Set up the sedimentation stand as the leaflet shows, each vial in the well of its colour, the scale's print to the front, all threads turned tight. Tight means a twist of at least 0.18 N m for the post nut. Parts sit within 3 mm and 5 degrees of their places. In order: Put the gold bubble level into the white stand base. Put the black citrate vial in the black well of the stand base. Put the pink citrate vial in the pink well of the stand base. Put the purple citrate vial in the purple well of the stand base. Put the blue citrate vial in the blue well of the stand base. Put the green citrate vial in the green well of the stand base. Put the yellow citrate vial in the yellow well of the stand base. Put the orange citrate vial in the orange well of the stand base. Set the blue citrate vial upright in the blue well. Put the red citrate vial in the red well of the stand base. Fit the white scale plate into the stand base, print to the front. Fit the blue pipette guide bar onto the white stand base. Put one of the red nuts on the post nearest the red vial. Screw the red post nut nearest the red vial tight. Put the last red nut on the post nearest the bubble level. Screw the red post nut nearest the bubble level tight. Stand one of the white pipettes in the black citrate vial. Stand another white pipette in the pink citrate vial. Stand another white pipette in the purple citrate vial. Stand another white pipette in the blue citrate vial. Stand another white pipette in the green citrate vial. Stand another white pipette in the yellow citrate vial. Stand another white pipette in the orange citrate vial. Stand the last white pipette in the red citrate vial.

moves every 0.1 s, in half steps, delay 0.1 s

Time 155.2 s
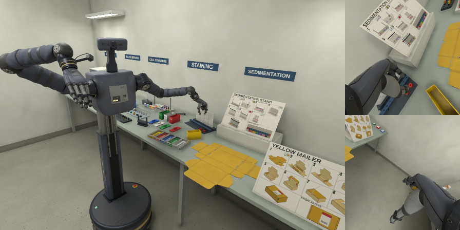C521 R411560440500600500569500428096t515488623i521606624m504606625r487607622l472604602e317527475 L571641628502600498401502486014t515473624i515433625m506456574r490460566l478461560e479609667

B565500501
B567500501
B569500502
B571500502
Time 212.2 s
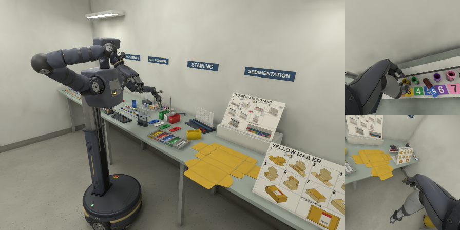C521 R447561500500600500597500474096t515488623i521606624m504606625r487607622l472604602e348527481 L464678811510599495460499408014t515474625i515433625m506456574r490459564l478460558e402610729

L500466496
L501466488r500501501
L507464467500504500500
L511460445502512502500r500501501
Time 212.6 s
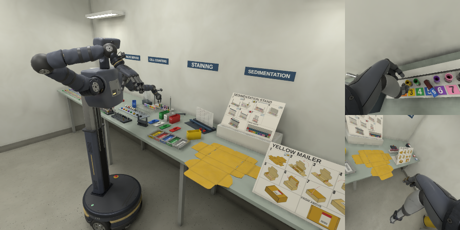C521 R447560500500600500597500474096t515488623i521606624m504606625r487607622l472604602e348527481 L464671809510599495459499409014t515474625i515433625m506456574r490459565l479460559e396609730

L514452425504520504500
L517444412506526505500e440492497
L518442408509530507500
L520444408509534507500
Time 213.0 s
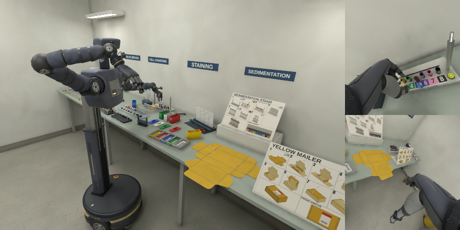C521 R447560500500600500597500474096t515488623i521606624m504606625r487607622l472604602e348527481 L468660793506600498446502416014t515474625i515433625m506456574r490460566l479460559e383608729

L518446406509534507500
L518450404509536507500e475508490
L514454402509534507500e481512490
L514458400509532507500e485506493
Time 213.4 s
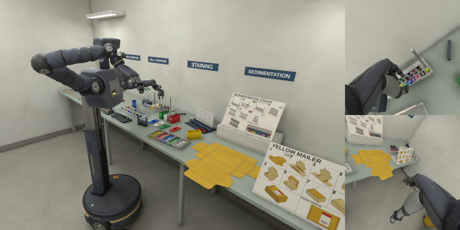C521 R447561500500600500597500474096t515488623i521606624m504606625r487607622l472604602e348527481 L471649773501600505426504432014t515474625i515433625m506456574r490460566l479460559e376609727

L512464401507530507500e495516488
L510470409504526506500e499518488
L508478429502516504500
L504488453502508502500
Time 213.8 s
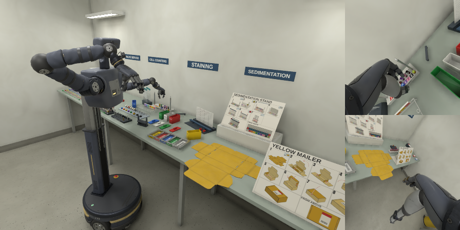C521 R447561500500600500597500474096t515488623i521606624m504606625r487607622l472604602e348527481 L473641753498599511414504448014t515474625i515433625m506456574r490460566l479460559e375611726

L502494478500504502500
hold
L500500500
hold
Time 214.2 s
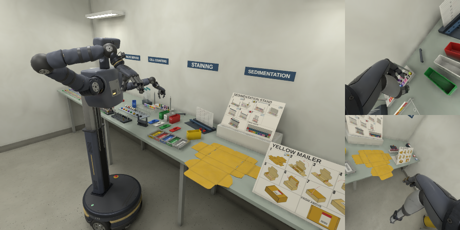C521 R447561500500600500597500474096t515488623i521606624m504606625r487607622l472604602e348527481 L474640749497599512413503450014t515474625i515433625m506456574r490460566l479460559e375611726

B500500499
B500500493
B500500480
L502500498 B500500465
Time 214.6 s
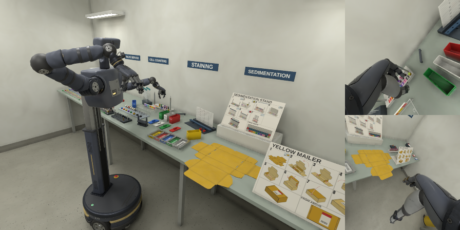C521 R445560499500600500596500472096t515488623i521606624m504606625r487607622l472604602e345527481 L477640746498599511412503453014t515474625i515433625m506456574r490460566l479460559e378611725

R498500498 B500500452
R498500496 L502498496 B500500442
B500500434
R498500498 B500500428
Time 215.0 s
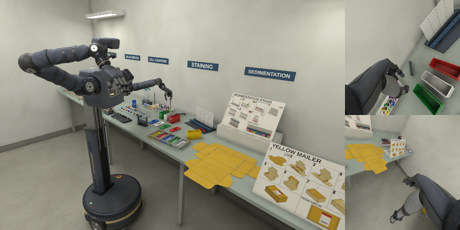C521 R425561487500600500590500457096t515488623i521606624m504606625r487607622l472604602e325527486 L499640726499599512405503468014t515474625i515433625m506456574r490460566l479460559e398611722

L502500500 B500500425
R498500500 B500500425
B500500429
B500500434
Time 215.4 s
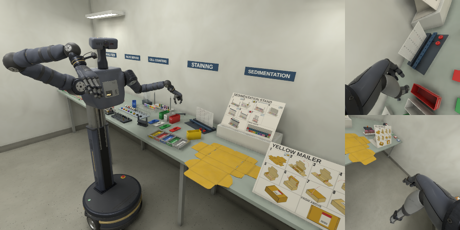C521 R397561476500600500578500438096t515488623i521606624m504606625r487607622l472604602e299528498 L522640693502599512401503489014t515474625i515433625m506456574r490460566l479460559e423611712

B500500442
L498500502 B500500453
R502500502 B500500466
B500500480
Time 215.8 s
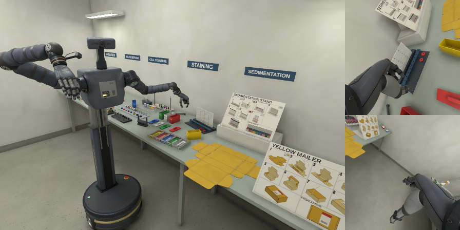C521 R378561473500600500568500427096t515488623i521606624m504606625r487607622l472604602e284528509 L532640670504599511400503504014t515474625i515433625m506456574r490460566l479460559e437611703

L500500504
R504498502 B503500500
B508500501
B514500501
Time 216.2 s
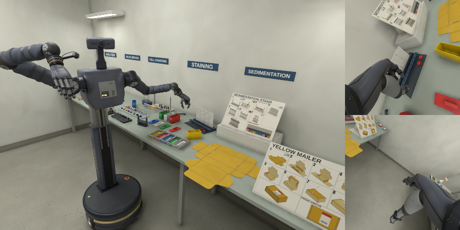C521 R377560473500600500567500426096t515488623i521606624m504606625r487607622l472604602e284527510 L534640667504599511400503505014t515474625i515433625m506456574r490460566l479460559e439611701

R503504494 B520500501
B525500501
B530500501
B535500501
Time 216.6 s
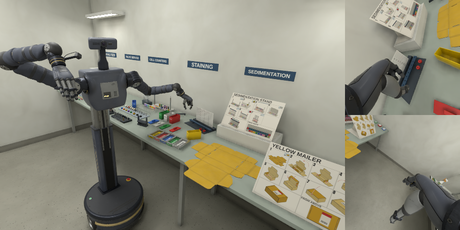C521 R384561465500600500567500426096t515488623i521606624m504606625r487607622l472604602e291527502 L541640660504599511400503505014t515474625i515433625m506456574r490460566l479460559e446611693

B539500501
B544500501
B548500502
B552500502
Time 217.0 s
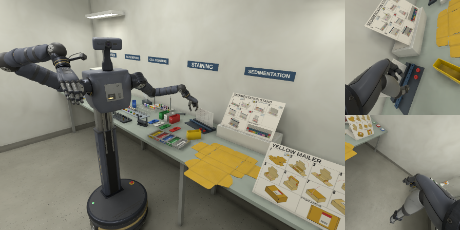C521 R397560451500600500568500426096t515488623i521606624m504606625r487607622l472604602e304527488 L553640647504599511400503505014t515474625i515433625m506456574r490460566l479460559e458611680

B556500502
B560500501
B563500501
R502500498 B566500502
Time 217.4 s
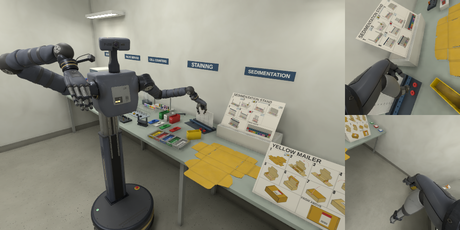C521 R415560433500600500568500427096t515488623i521606624m504606625r487607622l472604602e321527469 L570640629504599511400503504014t515474625i515433625m506456574r490460566l479460559e475611661

B568500502
B570500502
L500500500 B572500502
B574500502
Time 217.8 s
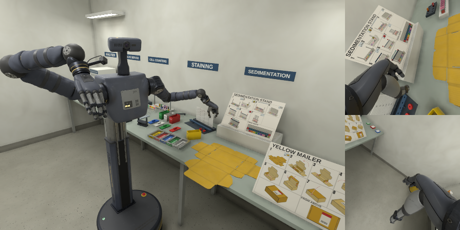C521 R436560411500600500568500427096t515488623i521606624m504606625r487607622l472604602e342527446 L590640607504599511400503504014t515474625i515433625m506456574r490460566l479460559e495611640

B574500502
B575500502
B575500502
B575500502
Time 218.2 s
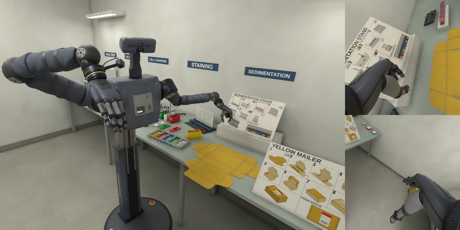C521 R459561387500600500569500427096t515488623i521606624m504606625r487607622l472604602e365527422 L612640585504599511400503503014t515474625i515433625m506456574r490460566l479460559e517611616

B574500502
B574500502
B573500502
B571500502
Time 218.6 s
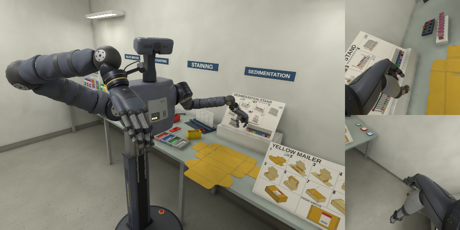C521 R482561364500600500569500428096t515488623i521606624m504606625r487607622l472604602e387527399 L634640562504599511400503503014t515474625i515433625m506456574r490460566l479460559e538611594

B568500502
B565500502
B563500502
B560500501
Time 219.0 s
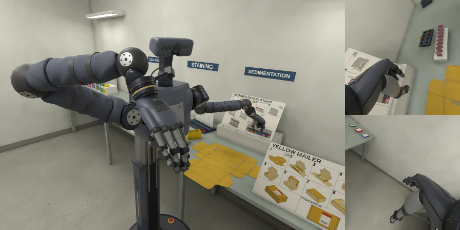C521 R503561343500600500569500428096t515488623i521606624m504606625r487607622l472604602e408527378 L653640543503599511400503502014t515474625i515433625m506456574r490460566l479460559e557611573

B557500501
B553500501
B549500501
B544500501
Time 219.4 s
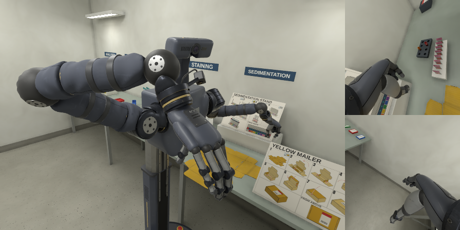C521 R519561326500600500570500428096t515488623i521606624m504606625r487607622l472604602e424527361 L670640526503599511400503502014t515474625i515433625m506456574r490460566l479460559e573611557

B540500501
B535500501
B530500501
B525500501
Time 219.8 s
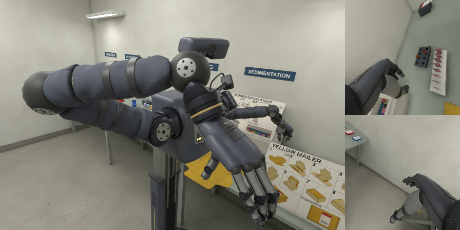C521 R531561315500600500570500428096t515488623i521606624m504606625r487607622l472604602e435527350 L680640516503599511400503502014t515474625i515433625m506456574r490460566l479460559e584611546

B520500501
B515500500
B509500500
hold
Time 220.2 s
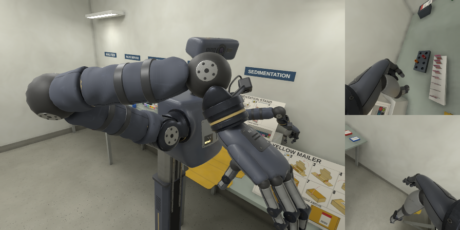C521 R536561310500600500570500429096t515488623i521606624m504606625r487607622l472604602e440527344 L685640511503599511400503502014t515474625i515433625m506456574r490460566l479460559e588611541

hold
hold
hold
hold
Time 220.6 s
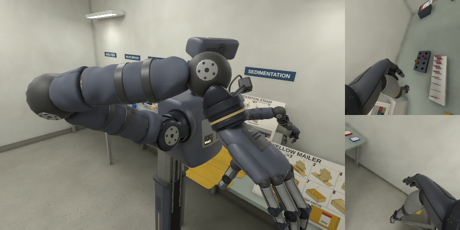C521 R535560311500600500570500429096t515488623i521606624m504606625r487607622l472604602e440527344 L684640512503599511400503502014t515474625i515433625m506456574r490460566l479460559e588611541

hold
hold
hold
hold
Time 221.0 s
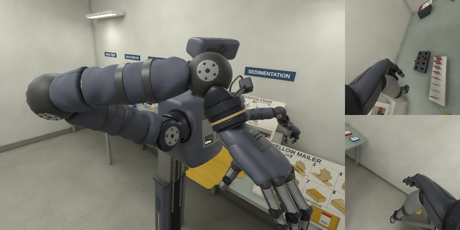C521 R535561311500600500570500429096t515488623i521606624m504606625r487607622l472604602e440527345 L685640511503599511400503502014t515474625i515433625m506456574r490460566l479460559e588611541

hold
L514506497
L528516496500502500500
L550532494502508500500
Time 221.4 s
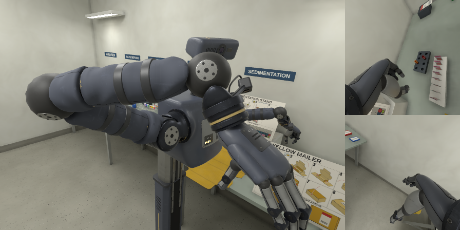C521 R535561311500600500570500429096t515488623i521606624m504606625r487607622l472604602e440527345 L687642511503599511400503502014t515474625i515433625m506456574r490460566l479460559e591611541

L567546490506514499500
L577556487508518501500
L581562485508522501500
L583566483508524499500
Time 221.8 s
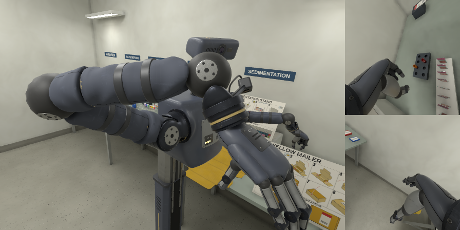C521 R535560311500600500570500429096t515488623i521606624m504606625r487607622l472604602e440527345 L703653508504599516401501515014t515473625i515433625m506456574r490460566l479460559e604608538

L581566481508524499500
L577566479508522499500
L573562482508518497500
L559550485504510498500
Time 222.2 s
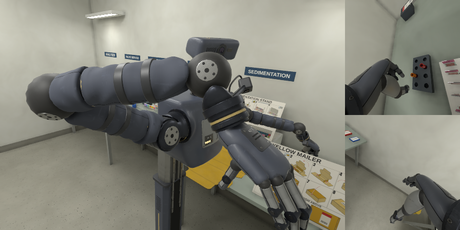C521 R535560311500600500570500429096t515488623i521606624m504606625r487607622l472604602e440527345 L720667505506598521405499530014t515473625i515433625m506456574r490460566l479460559e620604529

L541536488
L521520492500502498500
L506508497
L500502500
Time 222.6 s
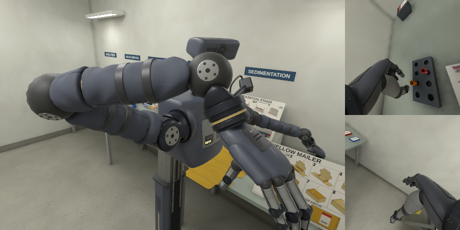C521 R535561311500600500570500429096t515488623i521606624m504606625r487607622l472604602e440527345 L726672503507597522405500532014t515473625i515433625m506456574r490460566l479460559e625607523

hold
hold
hold
hold
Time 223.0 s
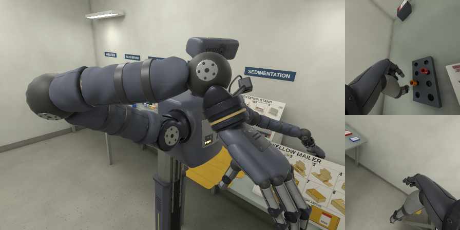C521 R535561311500600500570500429096t515488623i521606624m504606625r487607622l472604602e440527345 L726673503507597521405500532014t515473625i515433625m506456574r490460566l479460559e625607523

hold
L498510498
L496524496
L496534496
L498538496
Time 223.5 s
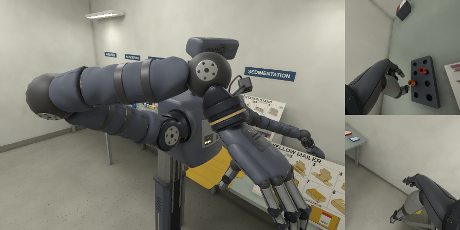C521 R535561311500600500570500429096t515488623i521606624m504606625r487607622l472604602e440527345 L725676503507597521405500532014t515473625i515433625m506456574r490460566l479460559e625609522

L498534498
L500526498
L500514500
hold
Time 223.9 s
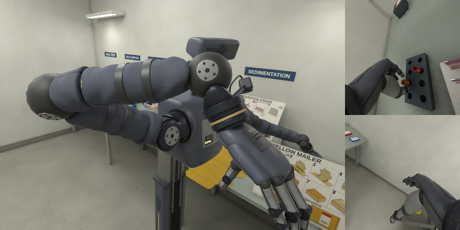C521 R535561311500600500570500429096t515488623i521606624m504606625r487607622l472604602e440527345 L725682502507597521405500532014t515473625i515433625m506456574r490460566l479460559e625612519

hold
hold
Lt500494500i500505500
hold
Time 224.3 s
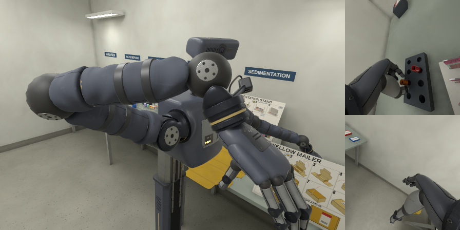C521 R535561311500600500570500429096t515488623i521606624m504606625r487607622l472604602e440527345 L725683502507597521405500532014t515473625i515433625m506456574r490460566l479460559e625612519

Lt500495500i500505500
Lt499500500i500505500
Li501505500
Lt500500499i501505500
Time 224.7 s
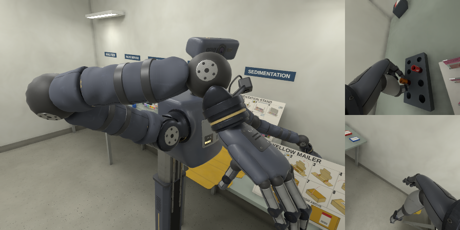C521 R535561311500600500570500429096t515488623i521606624m504606625r487607622l472604602e440527345 L725683503507597521405500532007t515470625i516440626m506456574r490460566l479460559e625612519

Li500505500
Lt501494499i500503499
Lt501489498i501506497m500500498r500500498l500500499
Lt501485497i502510496m500500497r500500497l500500497
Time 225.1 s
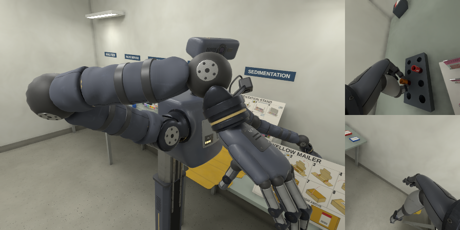C521 R535561311500600500570500429096t515488623i521606624m504606625r487607622l472604602e440527345 L725683502507597521405500532005t515469624i516442625m506456573r490460566l479460559e625612519

Lt501487496m500500497r500500497l501500497
Lm500500497r500500497
Lt501489497m500500497r500500497l501499498
L500498500m500500497r500500497l500500498
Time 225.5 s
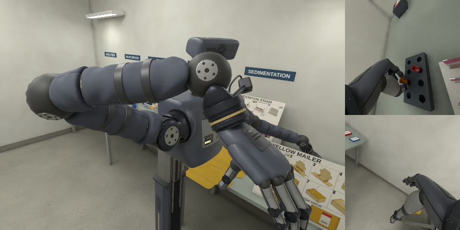C521 R535561311500600500570500429096t515488623i521606624m504606625r487607622l472604602e440527345 L725683503507597521405500532004t515468624i516442625m507456569r490460562l479460556e625612519

L500490500
L500474500m500500497r500499497l500500498
L500460500
L498454500
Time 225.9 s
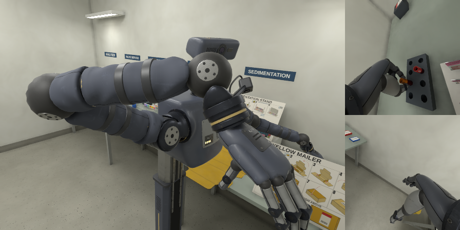C521 R535561311500600500570500429096t515488623i521606624m504606625r487607622l472604602e440527345 L725678503507597521405500532004t515468624i516442625m507456566r490459558l479460553e624610522

L490446499m500500497r500499498l500499498
L476440496e485456541
L461426493e476452550
L451414490498500502500t502489497m500499499r499499499l500499499e466466547
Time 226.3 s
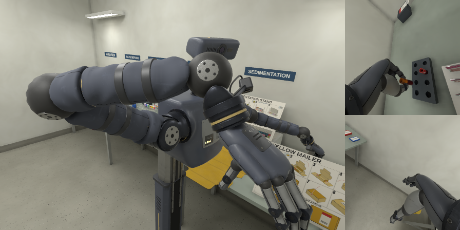C521 R535561311500600500570500429096t515488623i521606624m504606625r487607622l472604602e440527344 L720665502508597521405500532004t515468624i516442625m507456563r490459556l478459551e621602530

L449406490
L451406492
L459420493
L469444495
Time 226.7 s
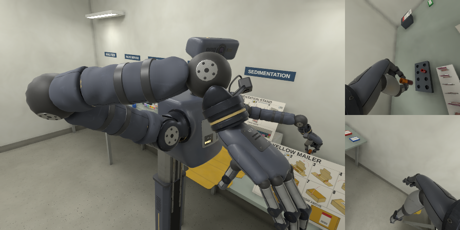C521 R535561311500600500570500429096t515488623i521606624m504606625r487607622l472604602e440527345 L710646499508598521405500533005t515468624i516442625m507455563r490458556l478458551e614600536

L484468497
L494488499
hold
L500500500
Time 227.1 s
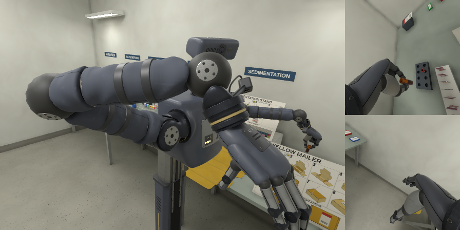C521 R535561311500600500570500429096t515488623i521606624m504606625r487607622l472604602e440527345 L708642499507598521405500532005t515468624i516442625m507455563r490458556l478458551e612600537

hold
B499500500
B495500500
B490500500
B484500499
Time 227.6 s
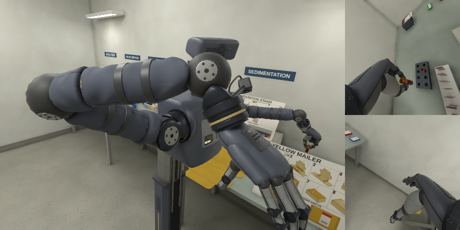C521 R534561312500600500570500429096t515488623i521606624m504606625r487607622l472604602e439527346 L707642500507598521405499532005t515468624i516442625m507455563r490458556l478458551e611600539

B479500499
B473500499
B468500499
B464500499
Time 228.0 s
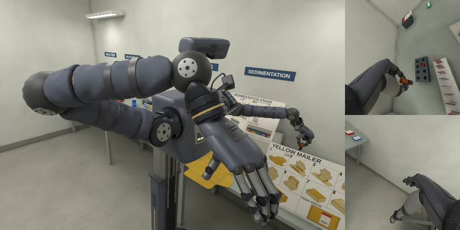C521 R526561320500600500570500428096t515488623i521606624m504606625r487607622l472604602e431527354 L699642508507598521405500533005t515468624i516442625m507455563r490458556l478458551e603600546

B459500499
B454500498
B450500498
B447500498
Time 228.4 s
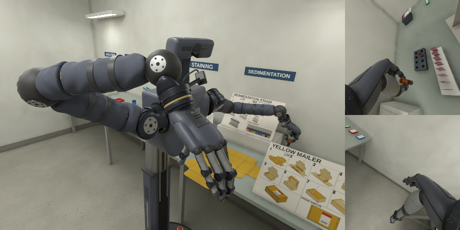C521 R512561334500600500570500428096t515488623i521606624m504606625r487607622l472604602e417527368 L686642521507598521406500533005t515468624i516442625m507455563r490458556l478458551e590600560

B443500499
B439500498
B436500498
B433500498
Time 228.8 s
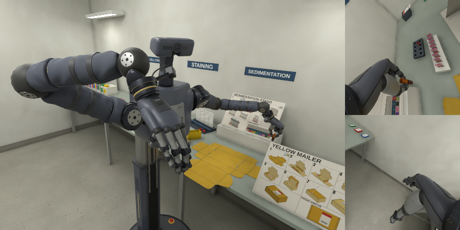C521 R494561352500600500569500428096t515488623i521606624m504606625r487607622l472604602e399527387 L668642539507598521406500533005t515468624i516442625m507455563r490458556l478458551e573600578

B431500498
B429500498
B427500498
B426500498
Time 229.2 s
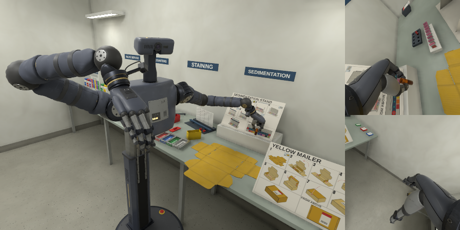C521 R472561374500600500569500428096t515488623i521606624m504606625r487607622l472604602e377527410 L647641560507598521406500534005t515468624i516442625m507455563r490458556l478458551e552600599

B425500498
B425500498
B424500497
B425501497
